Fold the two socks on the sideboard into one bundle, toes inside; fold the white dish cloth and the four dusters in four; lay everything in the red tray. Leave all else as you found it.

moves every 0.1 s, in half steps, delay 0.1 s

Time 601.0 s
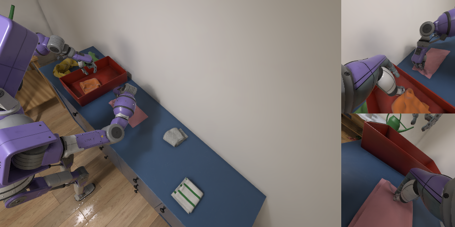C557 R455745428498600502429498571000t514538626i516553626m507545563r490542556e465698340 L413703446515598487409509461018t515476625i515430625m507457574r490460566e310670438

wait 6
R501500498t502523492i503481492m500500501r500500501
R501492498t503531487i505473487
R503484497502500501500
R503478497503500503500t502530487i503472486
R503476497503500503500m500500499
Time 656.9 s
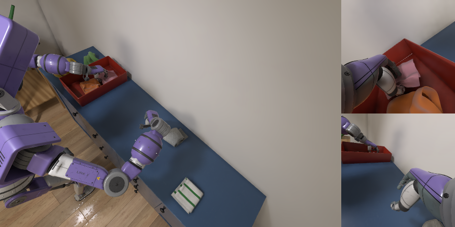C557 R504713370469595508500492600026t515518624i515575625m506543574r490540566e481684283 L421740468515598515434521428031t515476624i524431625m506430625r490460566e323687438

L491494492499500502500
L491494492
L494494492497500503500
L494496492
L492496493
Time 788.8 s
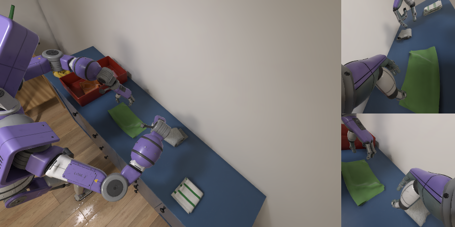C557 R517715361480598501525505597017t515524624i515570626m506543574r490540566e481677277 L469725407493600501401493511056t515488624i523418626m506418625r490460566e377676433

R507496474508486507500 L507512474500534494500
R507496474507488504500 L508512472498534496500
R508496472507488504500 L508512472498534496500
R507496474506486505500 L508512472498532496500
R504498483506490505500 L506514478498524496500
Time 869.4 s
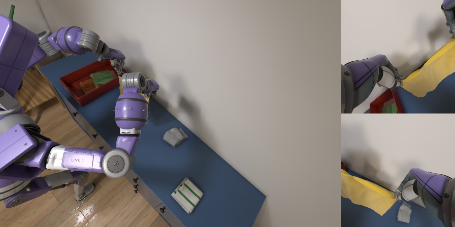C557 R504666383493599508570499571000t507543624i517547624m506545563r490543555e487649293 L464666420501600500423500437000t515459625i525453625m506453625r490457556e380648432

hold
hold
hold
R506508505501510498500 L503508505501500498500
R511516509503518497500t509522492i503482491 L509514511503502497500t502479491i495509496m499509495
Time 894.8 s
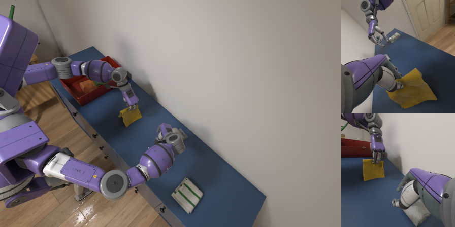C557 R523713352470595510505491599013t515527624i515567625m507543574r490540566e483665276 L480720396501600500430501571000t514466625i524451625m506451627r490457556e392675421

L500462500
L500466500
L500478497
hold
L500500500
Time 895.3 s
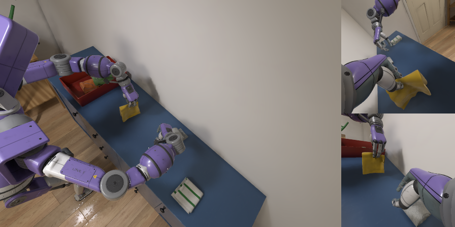C557 R523713352470595510505491599013t515527624i515567625m507543574r490540566e483665276 L480711396501600500430501571000t514466625i524451625m506451627r490457556e392671422

hold
hold
hold
hold
hold
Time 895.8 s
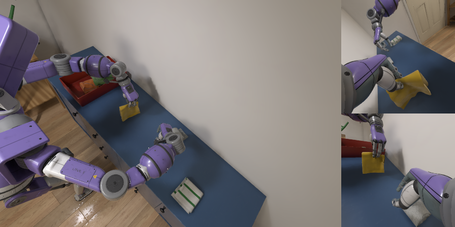C557 R523713352470595510505491599013t515527624i515567625m507543574r490540566e483665276 L480711396501600500430501571000t514466625i524451625m506451627r490457556e392671422

hold
hold
L491488508500496500500
L481476516500490500500
L476470519500486500500
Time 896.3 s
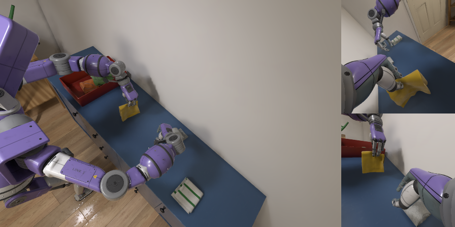C557 R524713352470595510505491599013t515527624i515567625m507543574r490540566e483665276 L479709397501600500428501570000t514466625i524451625m506451627r490457556e391671423

L477470517500486500500
L477470517499486502500e473478525
L477470517499486502500
L476470519502486501500
L477470517502486501500
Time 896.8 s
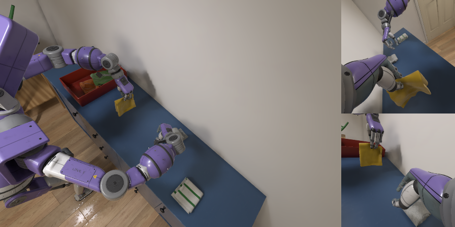C557 R523713352470595510505491599013t515527624i515567625m507543574r490540566e483665276 L472701402501600500419501559000t514466625i524451625m506451627r490457556e384666430

L478470516499486502500
L477472517499486502500
L465480522502482501500
L452486525500480503500
L445490527500478503500
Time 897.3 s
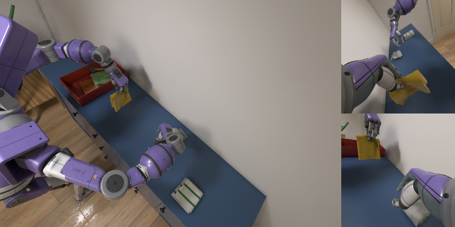C557 R524713352470595510505491599013t515527624i515567625m507543574r490540566e483665276 L465694407500600501411500546000t514466625i524451625m506451627r490457556e375662435

L444490528500476503500
L448492526500476506500
L448490526500476506500e443484520
L448490526500478503500e446484517
L445490527500476503500e446488514
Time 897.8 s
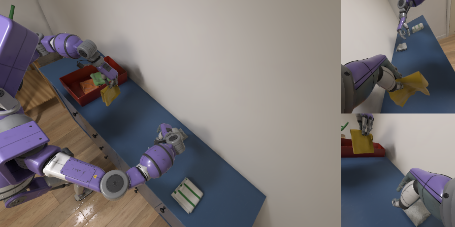C557 R524713352470595510505491599013t515527624i515567625m507543574r490540566e483666276 L450692414497600500403497525000t514466625i524451625m506451627r490457556e361660442

L446490525502476504500e448490511
L447492528502476504500e451490508
L448492526500478503500e447490507
L448490526499478504500
L446494525499474504500
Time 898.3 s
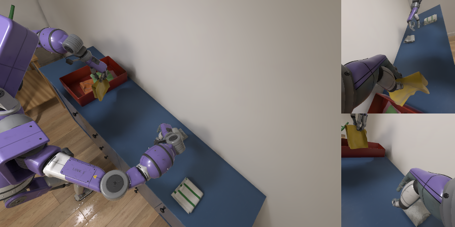C557 R523713352470595510505491599013t515527624i515567625m507543574r490540566e483666276 L435689421495600500400495503000t514466625i524451625m506451627r490457556e345657445

L446498522499472504500
L448500521499472504500
L448500521499470504500
L448500521499470504500
L448500521499472504500
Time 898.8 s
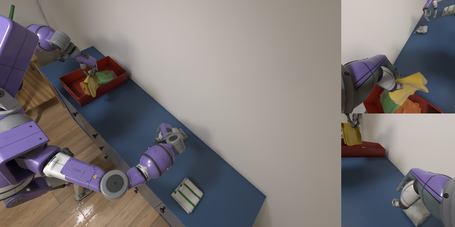C557 R523713352470595510505491599013t515527624i515567625m507543574r490540566e483666276 L420689427492600497403491476000t514466625i524451625m506451627r490457556e332656444

L449500522499472504500
L446500522500470506500
L448500521499470504500
L448502521499472504500
L453508518499474504500
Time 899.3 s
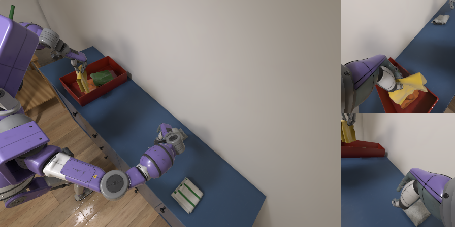C557 R523713352470595510505491599013t515527624i515567625m507543574r490540566e483666276 L406689433490599493414488451000t513466625i524451625m506451627r490457556e319656442

L458512514497478503500
L461514511497480503500e465498488
L460516513499478504500e464494487
L460516513499478504500e466498487
L461518511497480503500e469506487
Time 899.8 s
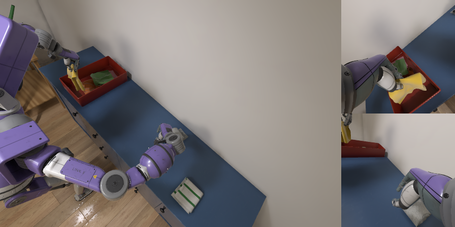C557 R523713352470595510505491599013t515527624i515567625m507543574r490540566e483666276 L394692437489599490427485434000t513466625i524451625m506451627r490457556e309656439

L475524505497488503500
L490526502
L497528500
L498532499500498500500
L498532499
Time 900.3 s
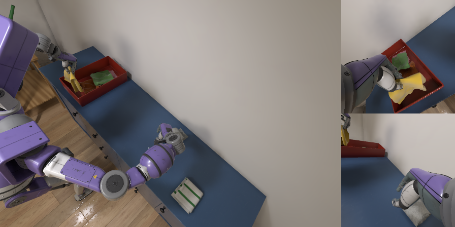C557 R523713352470595510505491599013t515527624i515567625m507543574r490540566e483666276 L389699438488598487432482429000t513466625i524451625m506451627r490457556e304658437

L498530499499500502500
L497530500499500502500
L497532500
L497530500500498500500
L498528499
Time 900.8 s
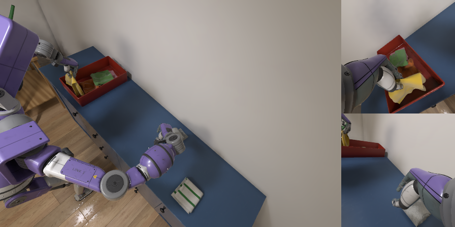C557 R523713352470595510505491599013t515527624i515567625m507543574r490540566e483666276 L389708437487598486433481428000t513466625i524451625m506451627r490457556e303660436

L500518500
hold
hold
hold
hold
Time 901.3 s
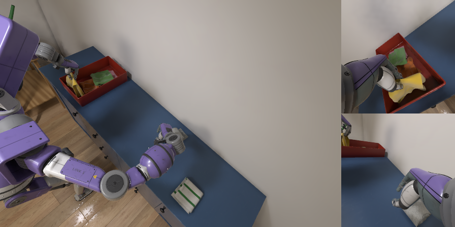C557 R523713352470595510505491599013t515527624i515567625m507543574r490540566e483666276 L389711437488598486433482428000t513466625i524451625m506451627r490457556e303661436

hold
hold
hold
hold
hold
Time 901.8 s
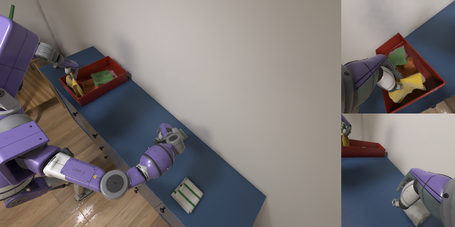C557 R523713352470595510505491599013t515527624i515567625m507543574r490540566e483666276 L389711437488598486433482428000t513466625i524451625m506451627r490457556e303661436

L500506500
L502514501499500502500
L503518503
L502518504
L500518503
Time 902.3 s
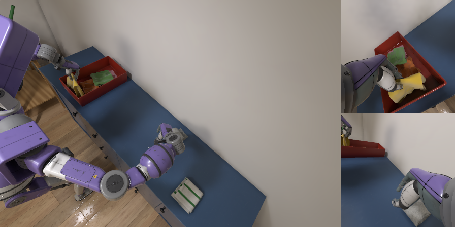C557 R523713352470595510505491599013t515527624i515567625m507543574r490540566e483666276 L389714438487598486434481428000t513466625i524451625m506451627r490457556e303662436

L502518501
L503516503499500502500
L503516503
L506512505497500500500
L509508511
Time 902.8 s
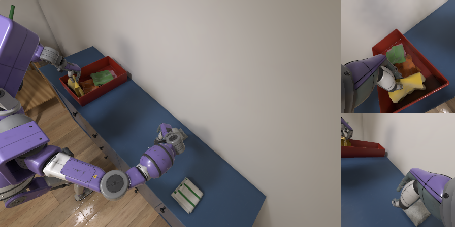C557 R523713352470595510505491599013t515527624i515567625m507543574r490540566e483666276 L389718438486598485434479428000t513466625i524451625m506451627r490457556e304664437

L511506515499500502500
L512506513497500503500
L511506512497500503500
L511506512
L512506513499500502500e513496506
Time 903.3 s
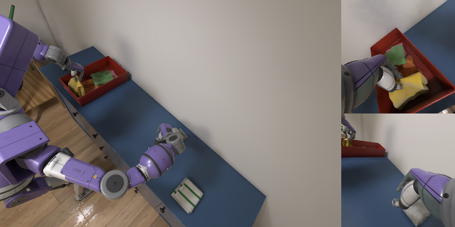C557 R523713352470595510505491599013t515527624i515567625m507543574r490540566e483666276 L393720442484597483434477429000t513466625i524451625m506451627r490457556e308665438

L512506513
L512504513499500502500
L512506510
L514506512499500502500
L512506513499500502500
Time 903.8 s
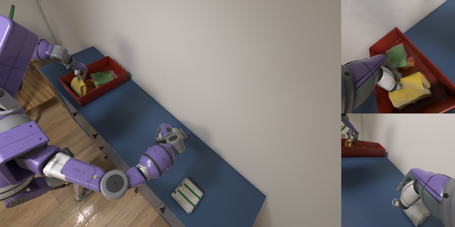C557 R523713352470595510505491599013t515527624i515567625m507543574r490540566e483666276 L396722446483597481434474429000t513466625i524451625m506451627r490457556e312665440

L512506513499500502500
L514506512499500502500
L512508510
L509508511499500502500
L509510511
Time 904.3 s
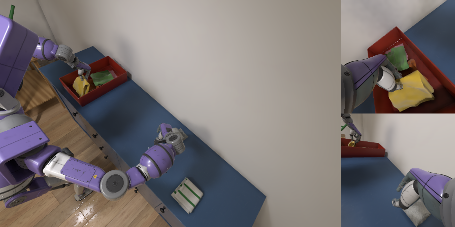C557 R523713352470595510505491599013t515527624i515567625m507543574r490540566e483666276 L399723448482596480435473429000t513466625i524451625m506451627r490457556e316666441

L509510511499500502500
L511510509
L511510509499500502500
L509510511499500502500
L509510511499500502500
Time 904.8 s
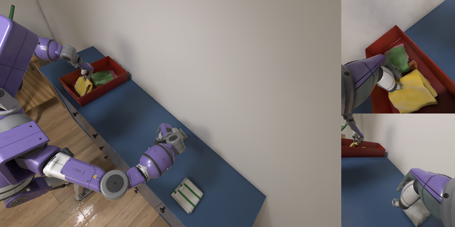C557 R523713352470595510505491599013t515527624i515567625m507543574r490540566e483666276 L402726451480596478435471430000t513466625i524451625m506451627r490457556e319667442

hold
L503502503
hold
L500500500
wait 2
L503506503497500500500
L506512505496500502500
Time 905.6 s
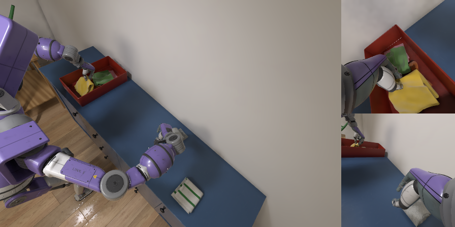C557 R523713352470595510505491599013t515527624i515567625m507543574r490540566e483666276 L403727452480595478435470430000t513466625i524451625m506451627r490457556e321668442

L508512507497500503500
L506512508
L506512508499500502500
L508512507
L506512505499500502500
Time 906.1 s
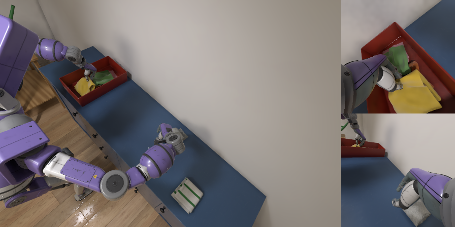C557 R523713352470595510505491599013t515527624i515567625m507543574r490540566e483666276 L404730454478594476436467431000t513466625i524451625m506451627r490457556e324669443

L505512504499500502500
L503512503499500502500
L503512503
L502512504499500502500
L503510503
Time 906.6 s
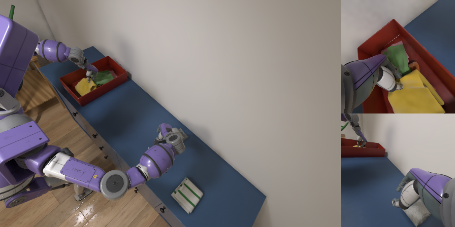C557 R523713352470595510505491599013t515527624i515567625m507543574r490540566e483666276 L405734455477594474436465431000t513466625i524451625m506451627r490457556e326671443

L503506503
L502502501
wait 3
L500498500t503481494i498506498m500508495r500500501
L502496501501500498500t503492497i499496500m501498497r500502504
Lt502503499i499491500m500486499r500500507
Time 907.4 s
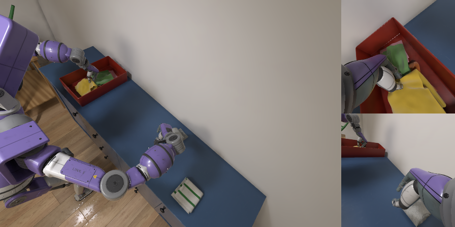C557 R523713352470595510505491599013t515527624i515567625m507543574r490540566e483666276 L406735456476594474436465431000t513466625i524451625m507450627r490457556e327671443

L502496501501500498500t502508500i501482501m499485499r500502508
L502496501503500497500t501511500i500482499m499484500r500502507e499490502
L502496501t500507500i500488499m500492500e499490502
L502498501501500498500i500496499m500497500
L502496501501500498500t500499500
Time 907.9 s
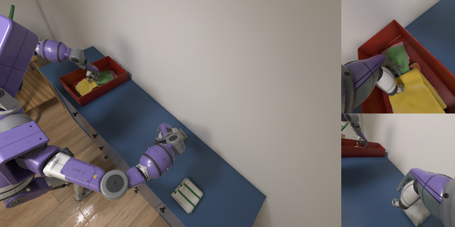C557 R523713352470595510505491599013t515527624i515567625m507543574r490540566e483666276 L406734456478594476436467431027t515474624i524432625m506432625r490460566e326670443

L502496501501500498500t500499500m500501500
L500496503503500497500
L500496503
L502498501501500498500
L502498501503500500500
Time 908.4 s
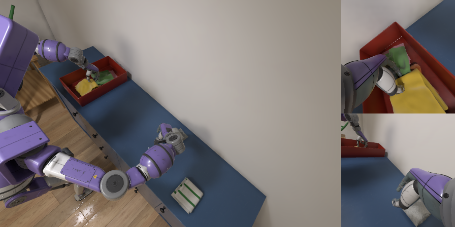C557 R523713352470595510505491599013t515527624i515567625m507543574r490540566e483666276 L407733457480595477435470430026t515473624i524432625m506433625r490460566e326670443

L502496501503500500500
L500496500501500498500
hold
L500502500
hold
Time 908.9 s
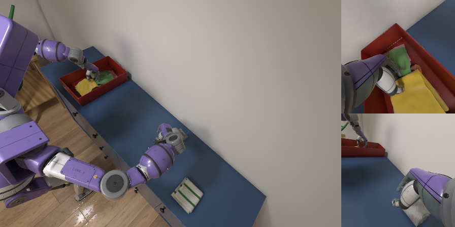C557 R523713352470595510505491599013t515527624i515567625m507543574r490540566e483666276 L407732457481596479435471430026t515473624i524432625m506433625r490460566e325669443

hold
hold
L500498500
L503496503501500498500
L506494505503500497500
L508494507504500495500
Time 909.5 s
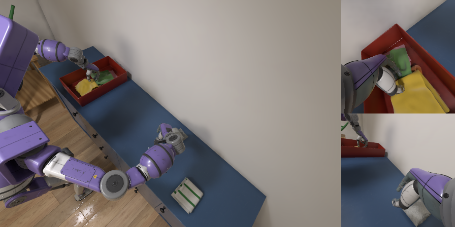C557 R523713352470595510505491599013t515527624i515567625m507543574r490540566e483666276 L407732457481596479435472430026t515473624i524432625m506433625r490460566e325669443

L508492507505500497500
L505492507505498497500
L505492507504500495500
L505494507504500495500
L508494507504500495500
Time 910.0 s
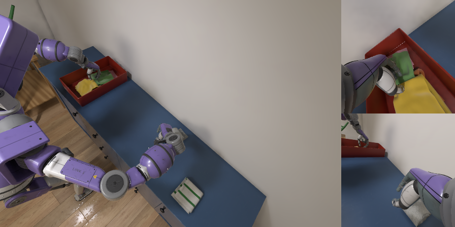C557 R523713352470595510505491599013t515527624i515567625m507543574r490540566e483666276 L409730459485597483434478428026t515473624i524432625m506433625r490460566e325669443

L508488507504500495500
L508480507507500495500
L508478507507500495500
L506478505505500494500
L505478507505500494500
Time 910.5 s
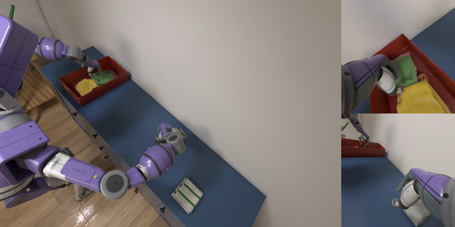C557 R523713352470595510505491599013t515527624i515567625m507543574r490540566e483666276 L412726461489599488433484427026t515473624i524432625m506433625r490460566e325668443

L508476507505500494500
L507470504507500495500
L504464498507500495500
L504462495504500495500
L505462497504500495500
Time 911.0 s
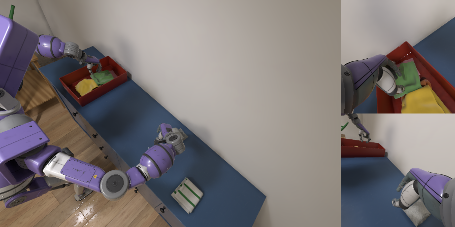C557 R523713352470595510505491599013t515527624i515567625m507543574r490540566e483666276 L413718462495600494432492427026t515473624i524432625m506433625r490460566e324667443

L505464497507500495500
L505464497505500494500
L503478497503500497500
hold
L500500500
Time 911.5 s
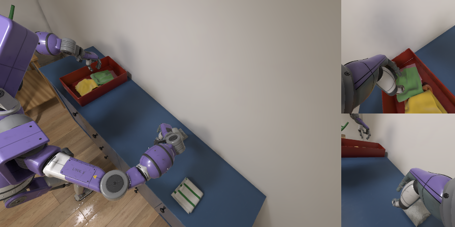C557 R523713352470595510505491599013t515527624i515567625m507543574r490540566e483666276 L414710461498600498432497426026t515473624i524432625m506433625r490460566e323664443

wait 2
B500499500
B500497500
B500494500
B500491500
B500488500
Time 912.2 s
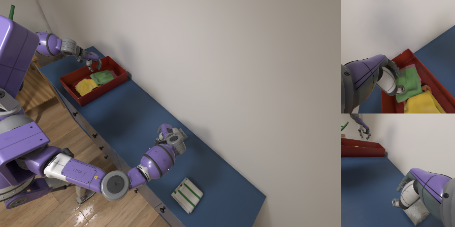C557 R525713350470595510505491600013t515527624i515567625m507543574r490540566e485666275 L416710460498600497432497426026t515473624i524432625m506433625r490460566e324664441

B500485500
B500483500
B500481501
B500479501
B500477500
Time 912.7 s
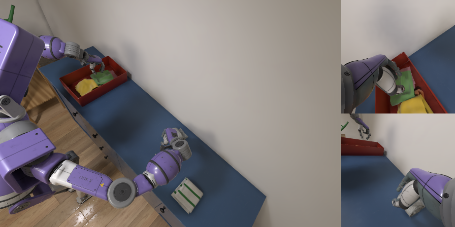C557 R532713344470595510505491600013t515527624i515567625m507543574r490540566e492666269 L423710454498600497432497426026t515473624i524432625m506433625r490460566e331664435

B500474500
B500472500
B500471500
B500469500
B500468501
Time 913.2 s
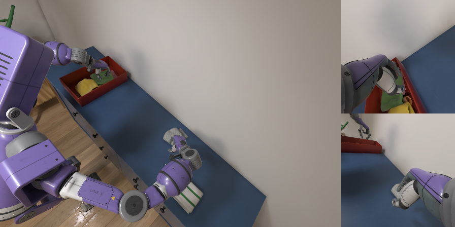C557 R543713333470595510505491600013t515527624i515567625m507543574r490540566e503666258 L434710443498600498432497426026t515473624i524432625m506433625r490460566e343664425

B500466501
B500464501
B500463500
B500462500
B500461500
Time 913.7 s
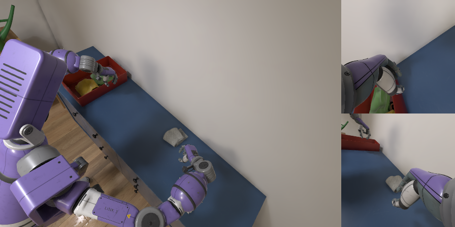C557 R556713322470595510505491600013t515527624i515567625m507543574r490540566e515666248 L447710432498600497433497426026t515473624i524432625m506433625r490460566e354664414

B500462501
B500461501
B500460501
B500460500
B500460500
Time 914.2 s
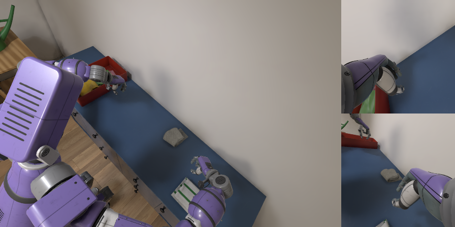C557 R574713306470595510504491600013t515527624i515567625m507543574r490540566e534666231 L464710415498600498433497426026t515473624i524432625m506433625r490460566e373664397

B500461501
B500462501
B500462500
B500461500
B500462501
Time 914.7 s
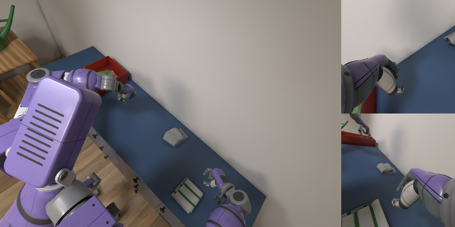C557 R588713294470595510504491600013t515527624i515567625m507543574r490540566e547666220 L478710403498600497433497426026t515473624i524432625m506433625r490460566e385664385

B500463501
B500465500
L499500502 B500467500
B500468500
B500469501
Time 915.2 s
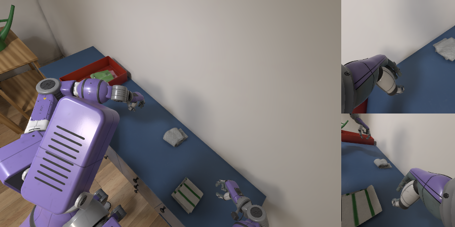C557 R603713280470595510504491600013t515527624i515567625m507543574r490540566e564666205 L493710389498600498433497426026t515473624i524432625m506433625r490460566e402664370

B501471501
B501474500
B500476500
B500478500
B500480500
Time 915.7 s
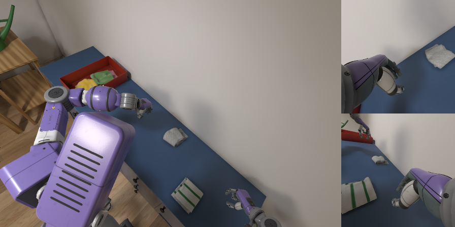C557 R614713271470595509504491600013t515527624i515567625m507543574r490540566e575666195 L504710380498600498433497426026t515473624i524432625m506433625r490460566e412664360

B500482500
B500485501
B500488501
B500490500
B500492500
